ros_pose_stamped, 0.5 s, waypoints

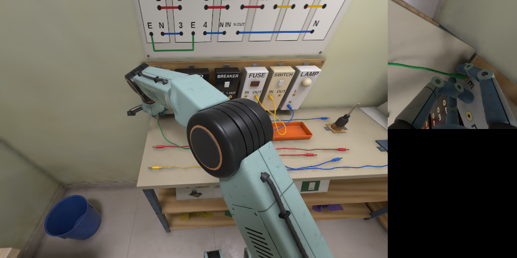R 622 336 74, 41 0 -91, 91 -1 41, 29, tips 0 29 102, 17 10 146, -17 9 147. Base. Camera 75 205 535, 70 -4 -72, -6 -100 0
pose: {position: {x: 0.6216, y: 0.3360, z: 0.0738}, orientation: {x: 0.696, y: 0.687, z: 0.147, w: 0.148}}
gripper: {position: 0.0287}
thumb: {thumb_x: 0.0000, thumb_y: 0.0287, thumb_z: 0.1024}
index: {index_x: 0.0166, index_y: 0.0096, index_z: 0.1464}
middle: {middle_x: -0.0167, middle_y: 0.0094, middle_z: 0.1467}
base: {forward: 0.0000, left: 0.0000, turn_left: 0.000}

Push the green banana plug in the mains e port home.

pose: {position: {x: 0.6129, y: 0.3359, z: 0.0770}, orientation: {x: 0.695, y: 0.689, z: 0.146, w: 0.147}}
gripper: {position: 0.0290}
thumb: {thumb_x: 0.0000, thumb_y: 0.0286, thumb_z: 0.1024}
index: {index_x: 0.0168, index_y: 0.0093, index_z: 0.1459}
base: {forward: 0.0000, left: 0.0001, turn_left: 0.000}
